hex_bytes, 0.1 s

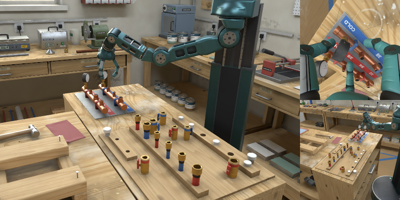R -232 475 1561, -4 100 4, 67 5 -74, 70, tips 0 -45 152, 37 21 152, -37 22 152. Base. Camera 594, 1 37 93, 100 -3 0

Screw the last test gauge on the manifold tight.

8288297FA800800800899800800800800800800800800800800800800
